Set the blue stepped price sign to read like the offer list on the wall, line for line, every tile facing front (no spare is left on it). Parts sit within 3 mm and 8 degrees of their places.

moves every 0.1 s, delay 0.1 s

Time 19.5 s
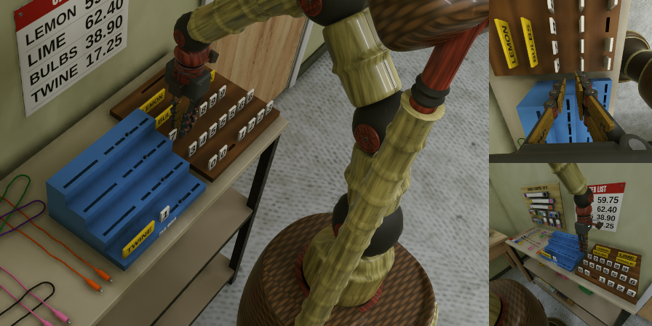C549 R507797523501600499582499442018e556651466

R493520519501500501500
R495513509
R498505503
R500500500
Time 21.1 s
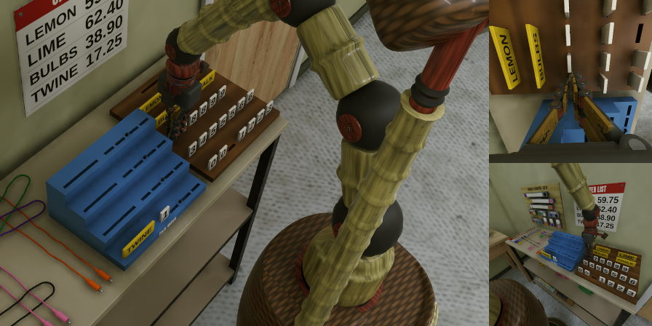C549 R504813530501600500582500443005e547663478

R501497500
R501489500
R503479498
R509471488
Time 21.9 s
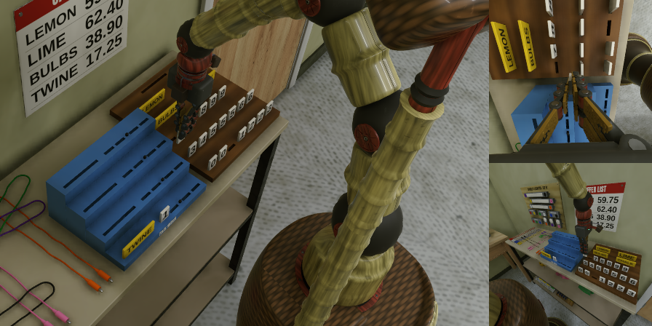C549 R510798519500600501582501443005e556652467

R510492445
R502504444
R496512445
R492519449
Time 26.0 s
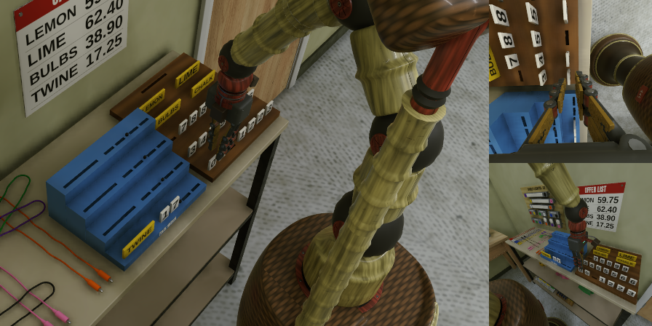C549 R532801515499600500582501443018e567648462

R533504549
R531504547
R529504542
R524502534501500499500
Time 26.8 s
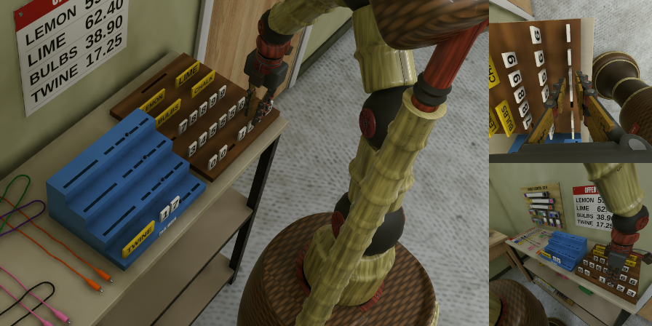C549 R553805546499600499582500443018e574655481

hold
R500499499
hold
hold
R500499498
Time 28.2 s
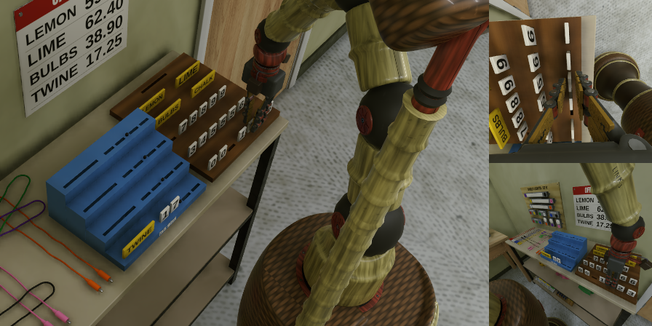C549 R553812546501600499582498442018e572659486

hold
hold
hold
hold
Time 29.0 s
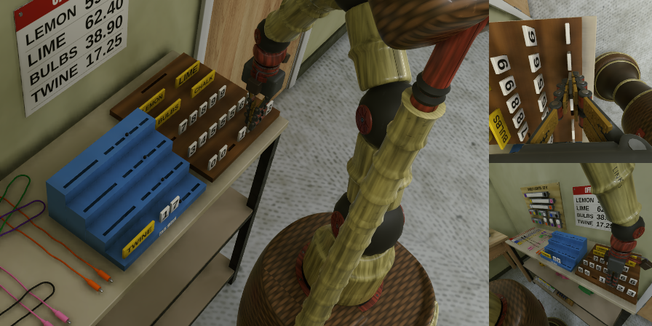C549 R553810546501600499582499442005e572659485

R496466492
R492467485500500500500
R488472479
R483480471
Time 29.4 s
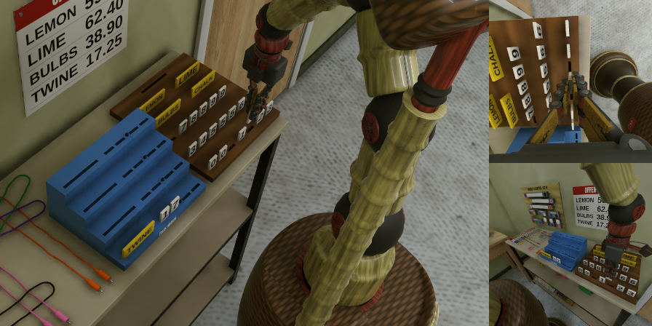C549 R550797542501600500582499442005e574652476

R478487465
R475494459
R473500456
R471505453
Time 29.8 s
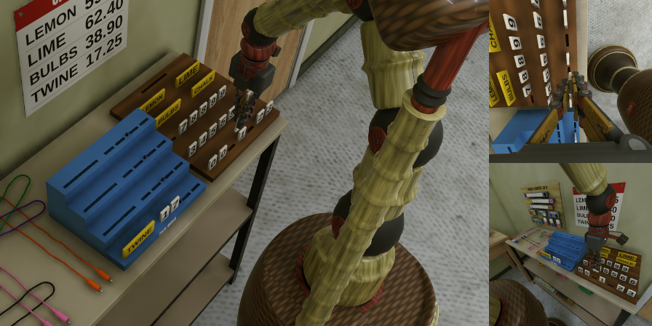C549 R541793527501600500582499442005e573646465

R469508452
R469511452
R470514453499499502500
R472515456
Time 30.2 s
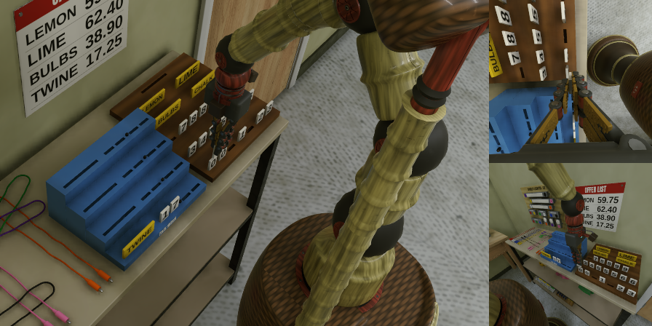C549 R528797508502600500582499442005e568645457

R474515459
R477515465
R481513471
R487510480
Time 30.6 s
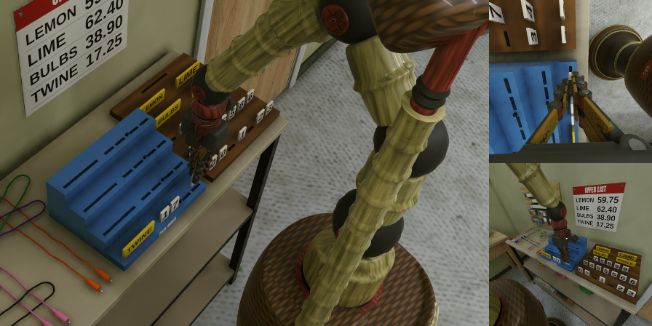C549 R517804492501600500582500443005e562647453

R492506488
R497502494
hold
hold
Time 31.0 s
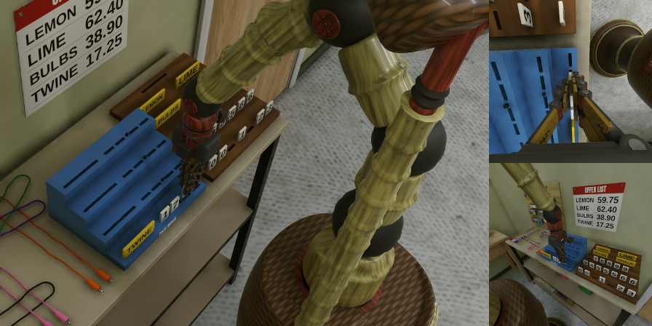C549 R514806487500600500582500443005e558648452

hold
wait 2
R502498501
hold
hold
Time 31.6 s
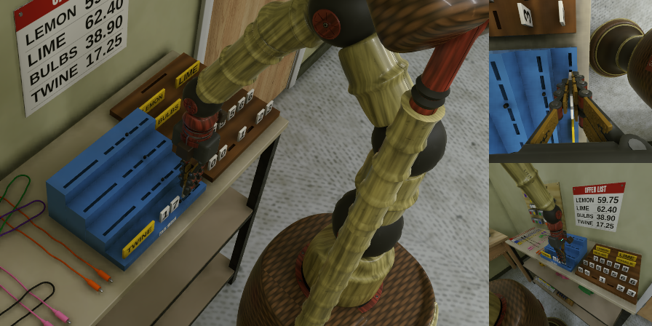C549 R514806487500600500582500443005e558648452

hold
R502502500500500499500
R502506500
R502510500
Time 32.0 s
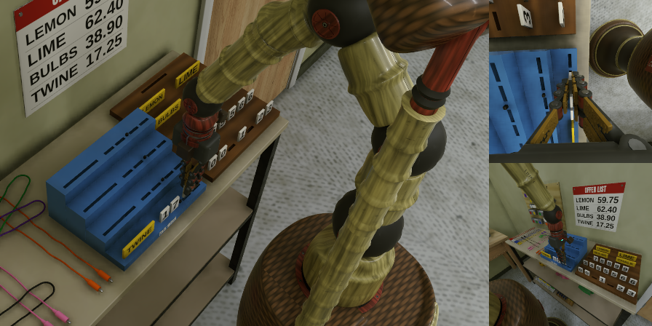C549 R514807487501600500582499443005e558648452

R501511500
R502508500
R502505500
hold
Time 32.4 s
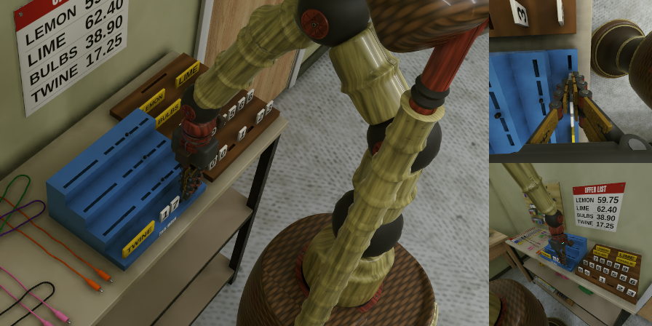C549 R514811487501600499582499443005e555651454

hold
hold
R501499500500500500512
R501498500
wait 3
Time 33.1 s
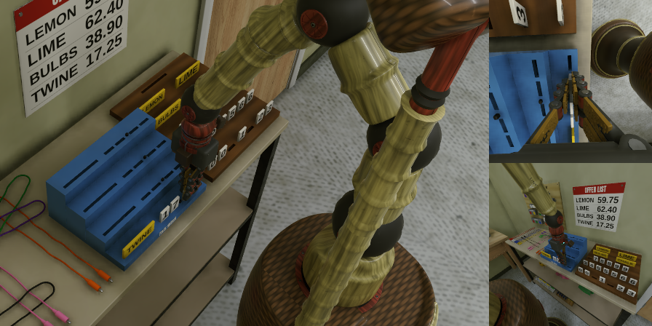C549 R514812487501600500582499443006e555651455

hold
hold
hold
R502493500
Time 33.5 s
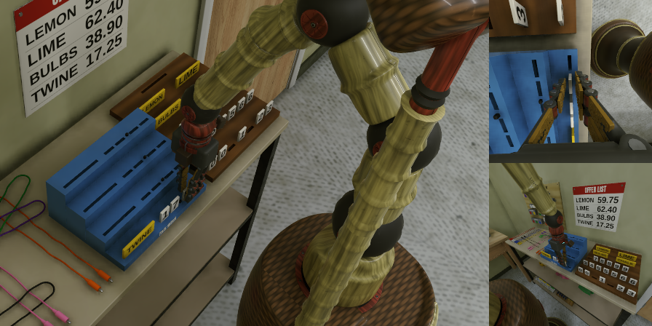C549 R514812487501600500582499443018e555651455

R502483500
R504477506
R509478516
R513484529
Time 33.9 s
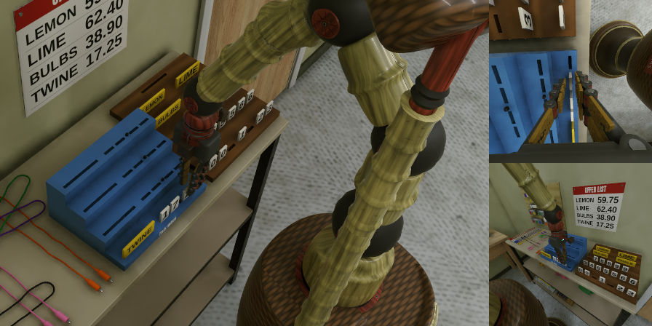C549 R515805489501600500582499443018e558648452

R514489540
R515495548500500500500
R515498553
R516501555
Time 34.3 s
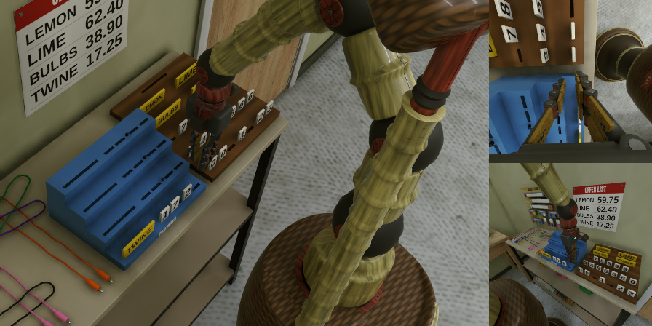C549 R521802506500600499582499443018e562648458

R516502555
R515504552
R512504548
R509504538
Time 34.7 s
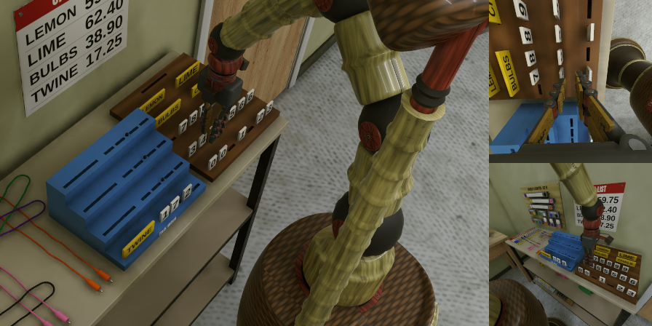C549 R526804529500600498582499443018e562653471

R507502526
R505501514
hold
R500499500501500500500
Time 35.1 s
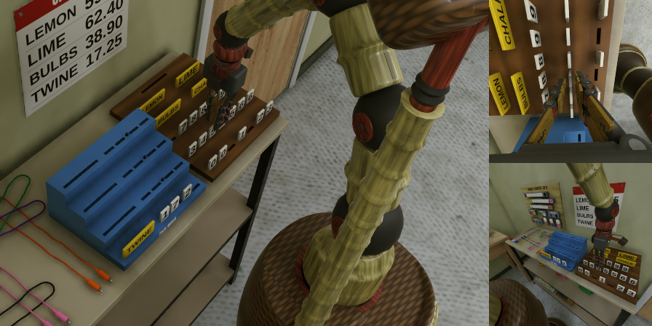C549 R529805539500600499582499443018e563656478

hold
hold
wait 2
R501499498
hold
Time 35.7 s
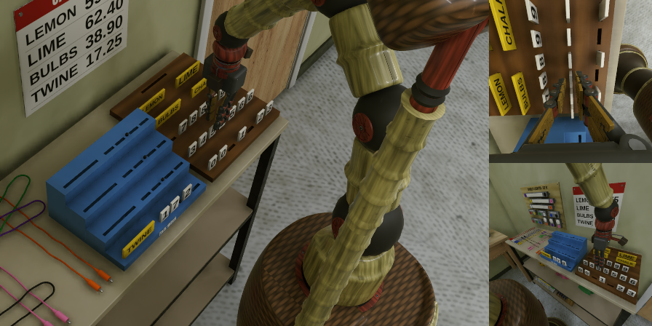C549 R528805539500600500582499443018e562657478

R500498498
R500498499
hold
R501501499
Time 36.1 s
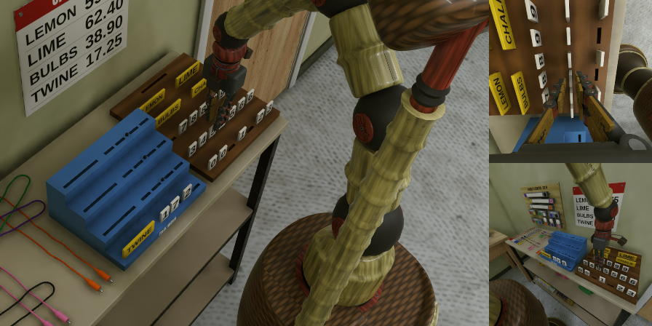C549 R528805538500600500582500443018e562656478

R501511499
R501522499500501501482
R501520500
R500509500
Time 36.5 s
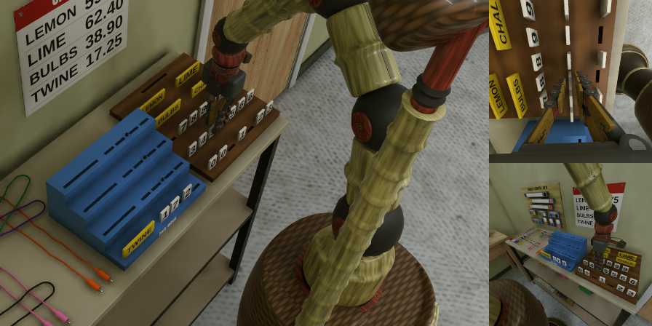C549 R528810538500600499582500442018e561659480

R500500500
hold
hold
hold
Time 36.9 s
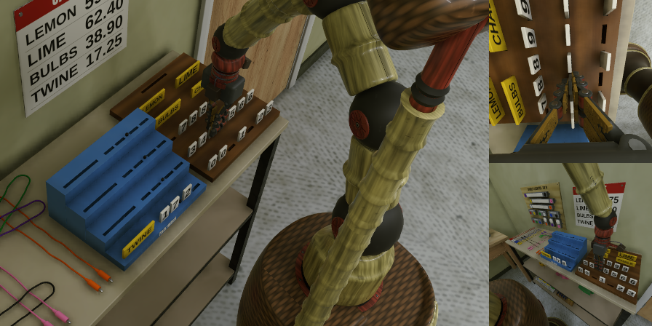C549 R528813538500600500581500442006e561660482

hold
R501497500
R501489499
R501480497
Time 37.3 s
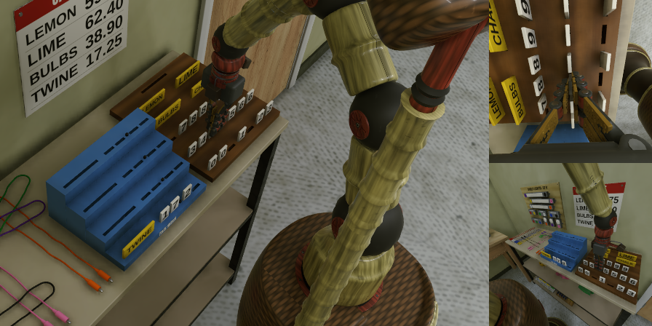C549 R528812539500600500582500442005e561660482

R501478486
R501481472
R495486459
R488491451500499499500
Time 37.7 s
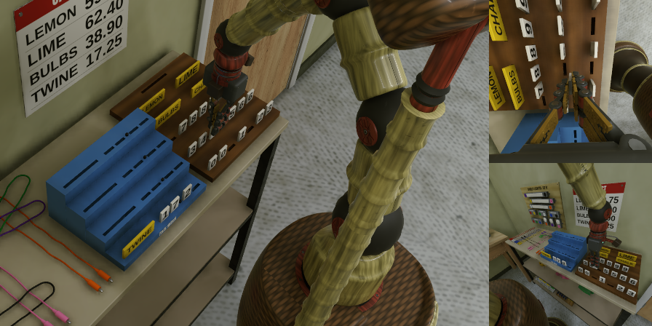C549 R528805531499600500581501442005e563655475

R483496447
R482500445
R486503448
R491505452
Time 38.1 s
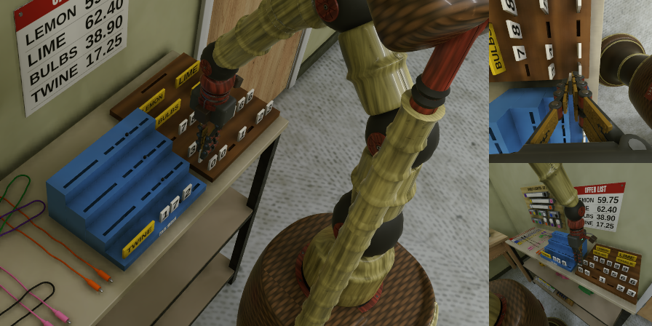C549 R521804509501600501582500443005e562650462

R496505463
R500505474
R501502488
R502501496
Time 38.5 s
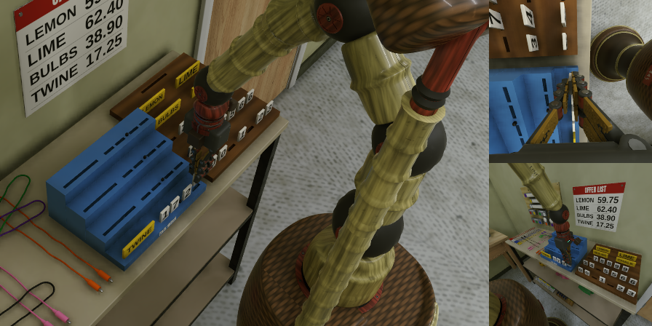C549 R520806495501600501582500443005e561648455

hold
hold
hold
hold
hold
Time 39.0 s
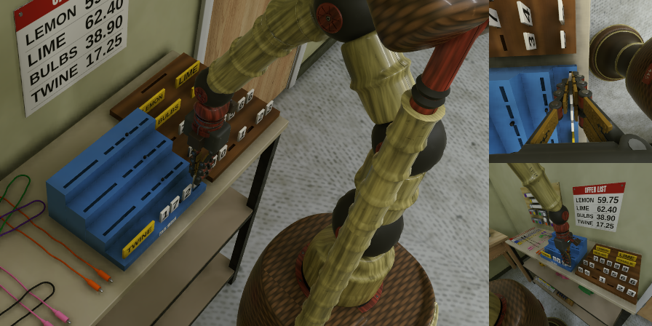C549 R520806495500600500582500443005e561649455

R502498500
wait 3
R501502500500500501500
R501506500
R502509500
R502511500
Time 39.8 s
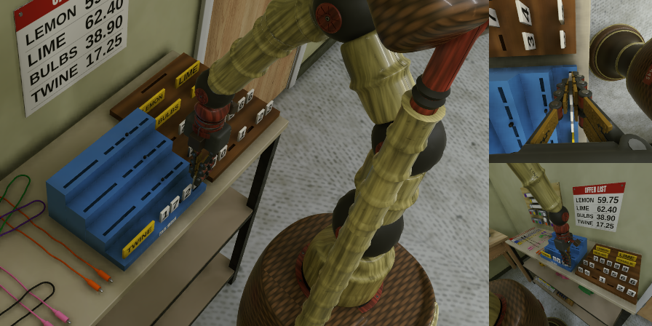C549 R520808495500600500582500443005e560649456

R501509500
R501505500
hold
hold
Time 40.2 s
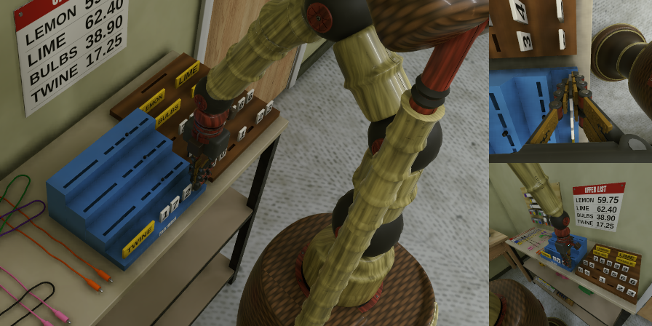C549 R520812495500600500582500443005e558651458

R502499500500500501512
hold
R501498500500500500500
hold
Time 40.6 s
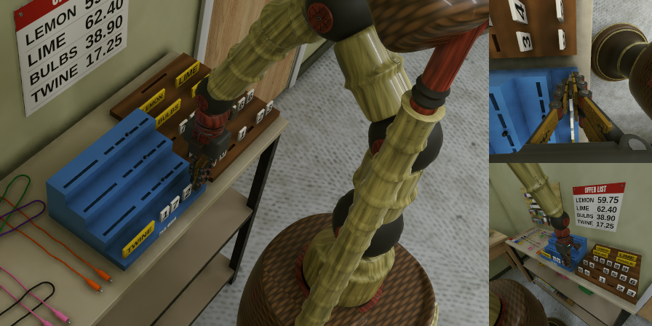C549 R520812495499600500582501443005e558651458

hold
hold
R502497500
R502488500
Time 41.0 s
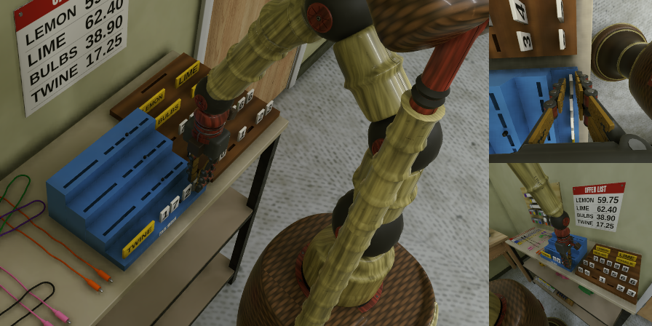C549 R520812495499600500582500443018e558651458

R502478501
R501475506
R500478513
R495484525
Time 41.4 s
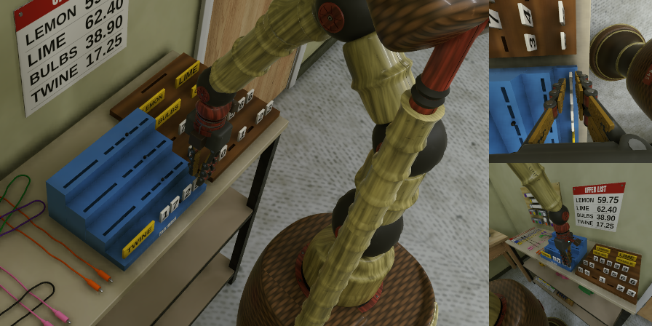C549 R520805496499600500582501443018e562648455

R490489535
R486495543
R483498548
R481501550
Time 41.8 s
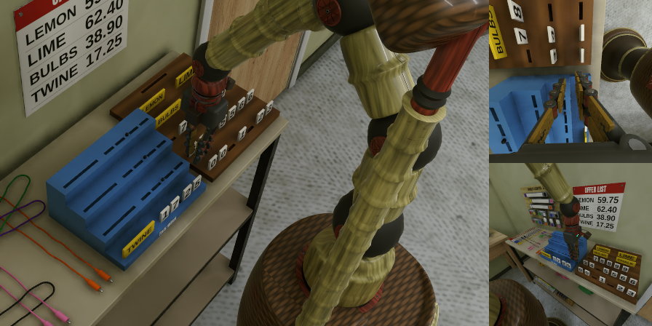C549 R516800509499600500582500443018e560649460

R480503551
R480504551501500500500
R481505548
R483505543
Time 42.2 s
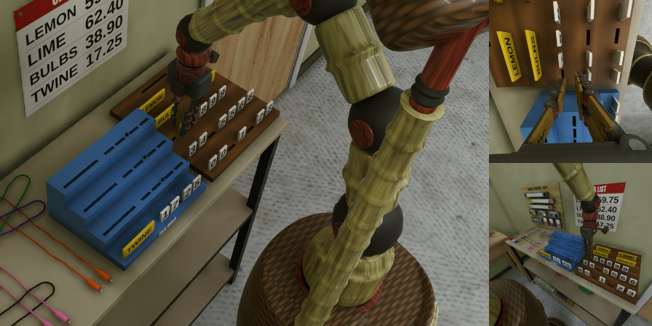C549 R507802531500600499582499443018e553657474

R485504536
R489502526
R494501516
R498500507
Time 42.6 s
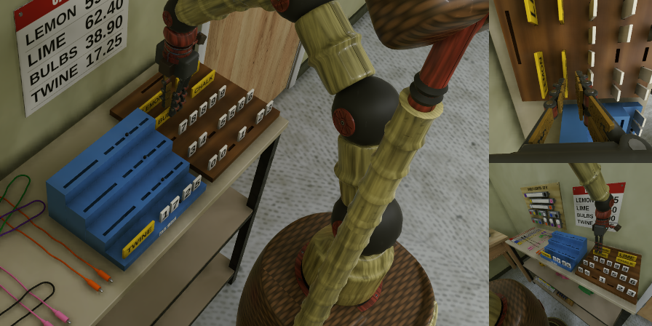C549 R500805546500600499582499443018e548665483

hold
hold
hold
R500511499
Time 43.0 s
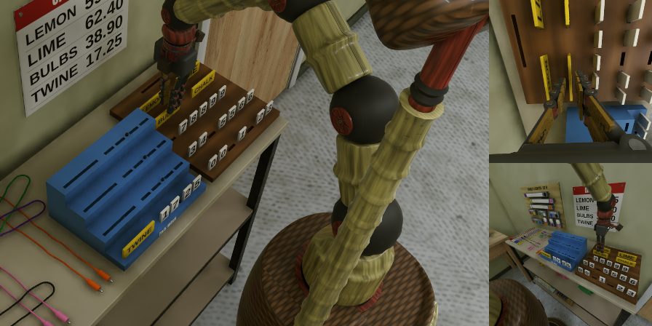C549 R499805548500600500582500443018e547666484

R500522499500500499482
R501521499
R500510500
hold
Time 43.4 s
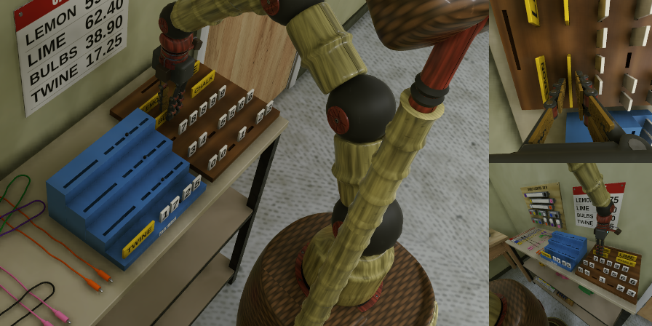C549 R499812548501600500582499443018e545670487

R502499499
hold
hold
hold
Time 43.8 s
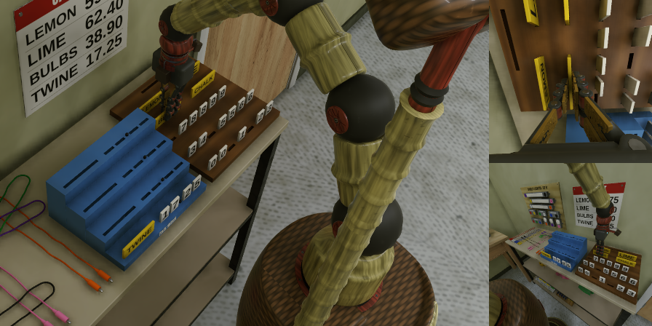C549 R499813548501600500582499443006e545670487

R501497499
R501489499
R501477498
R502461494
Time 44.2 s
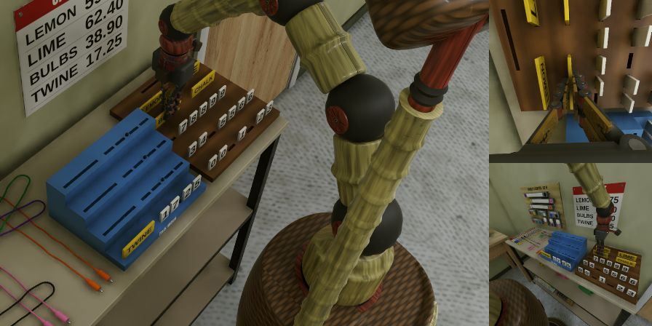C549 R499812548501600500582499443005e545670487

R504449488
R504444482
R502445476
R499451468
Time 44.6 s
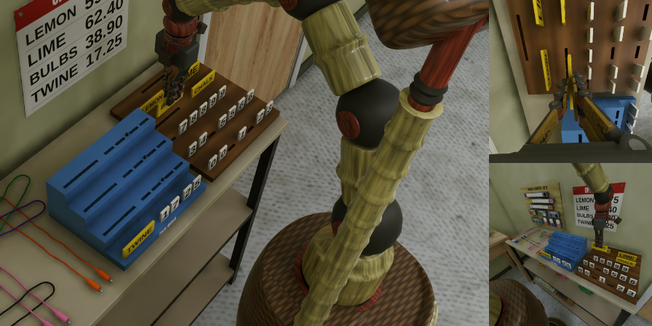C549 R500793544500600501582500443005e551658477

R496458460499500500500
R492471451
R489483445
R487496443
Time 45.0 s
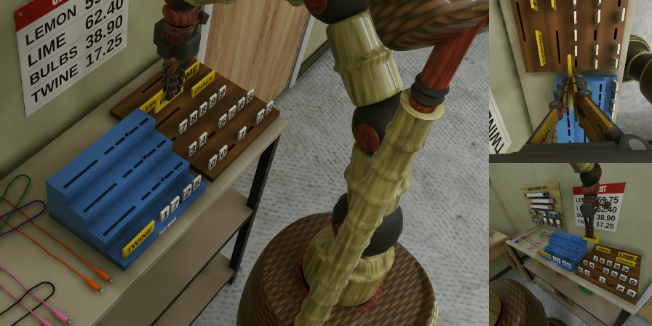C549 R498776528500600501582501443005e557648463

R486505444
R485513444
R485517445
R485519446
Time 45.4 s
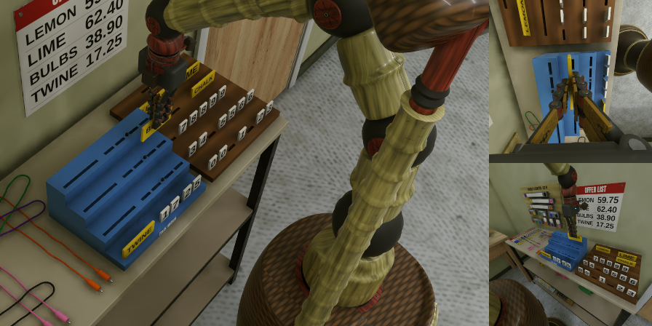C549 R492778505501600501582500443005e558645452

R486521447
R486522447
R485522448
R486523448
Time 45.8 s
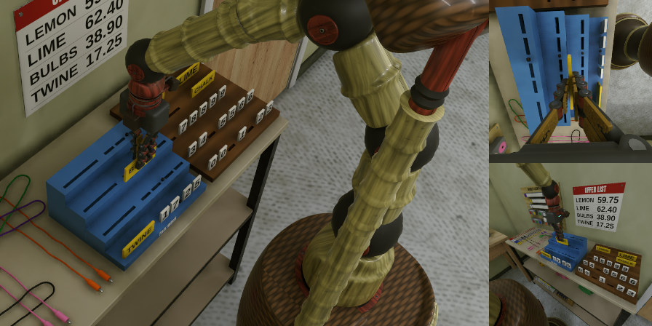C549 R485787483501600501582500443005e553646445

R486522451
R490517462
R494511474
R498505487
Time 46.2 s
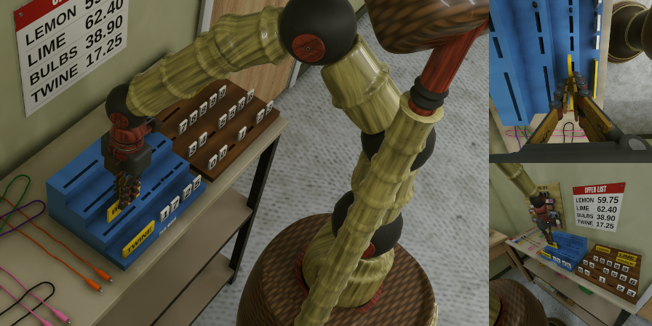C549 R480796464501600501582500443005e547649440

hold
hold
R501498500
hold
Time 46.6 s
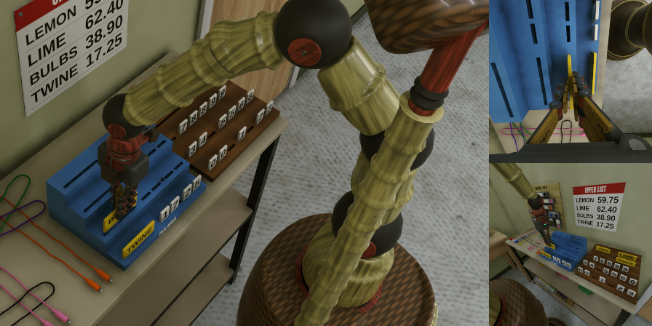C549 R479797461500600500582500443005e546649439

R501502499
R501506500500500501500
R501510500
R501510500
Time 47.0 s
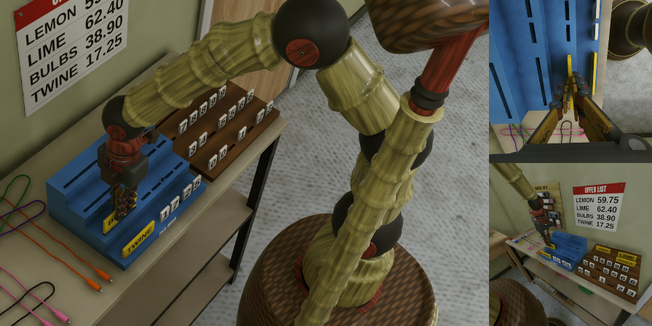C549 R479799460500600500582500443005e545650439

R501508500
R501505500
hold
hold
